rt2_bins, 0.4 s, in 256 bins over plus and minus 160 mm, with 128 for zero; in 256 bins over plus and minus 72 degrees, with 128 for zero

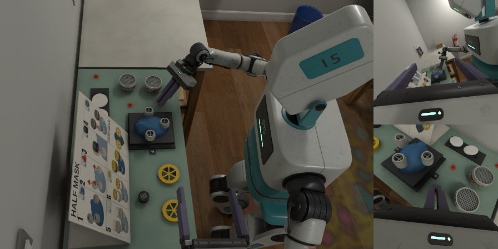R 457 -298 874, 50 38 -78, 60 -80 0, 7. L 334 243 1208, 14 -99 -7, -97 -12 -23, 128. Camera 480 571 1975, -10 -57 -82, -99 -1 13

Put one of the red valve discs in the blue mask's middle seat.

0 126 137 154 128 128 135 246 128 128 128 128 128 128 0
